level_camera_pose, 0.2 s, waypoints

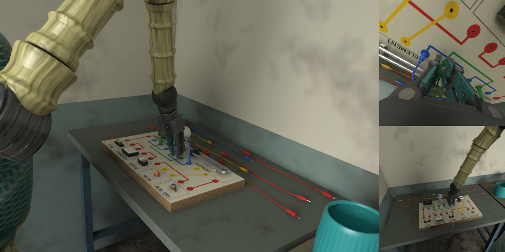R -17 491 1146, 23 95 21, -80 6 59, 11. Base. Camera 566, 2 33 95, 100 -5 0
R496623537523595521420506559011 B500500500

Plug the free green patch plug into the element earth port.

R495624537523595521420506559000
